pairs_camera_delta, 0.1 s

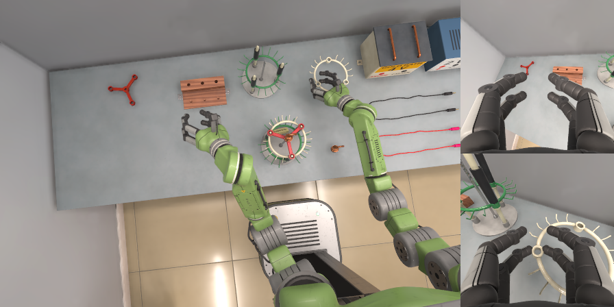R 344 -286 1276, -45 -64 62, 83 -56 3, 31, tips 18 -24 147, 18 23 147, -18 16 145, -18 -15 145. L -104 -99 975, -49 -55 68, 87 -28 40, 34, tips 18 25 147, 18 -25 147, -18 -26 146, -18 27 146. Base. Camera 1345, -2 -11 -99

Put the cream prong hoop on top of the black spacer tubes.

R: position x=-23 y=-4 z=-48 rotation rx=+0.4 ry=+0.1 rz=-3.1 grip=+1 thumb thumb_x=+0 thumb_y=+0 thumb_z=+0 index index_x=+0 index_y=+0 index_z=+0 middle middle_x=+0 middle_y=-18 middle_z=-8 ring ring_x=+0 ring_y=+17 ring_z=-7 | L: position x=+0 y=+0 z=+0 grip=-1 index index_x=+0 index_y=+0 index_z=+0 middle middle_x=+0 middle_y=+0 middle_z=+0 ring ring_x=+0 ring_y=+0 ring_z=+0 | base forward=+0 left=+0 turn_left=+0.0
